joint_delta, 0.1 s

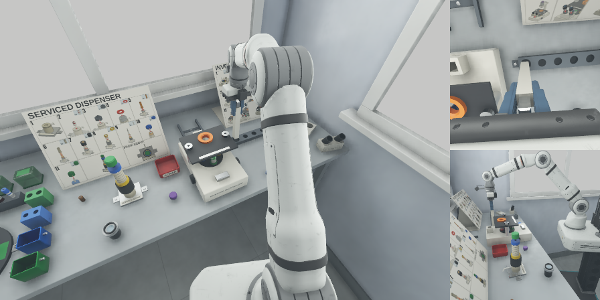R joints -1 39 73 0 69 -18, 698 13 1025, -1 0 -100, 34 -94 0, 22. Torso joints 493. Base. Camera 4 140 1525, 69 -8 -72, -11 -99 0

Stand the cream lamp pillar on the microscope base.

R474477465502537520479 B500500500
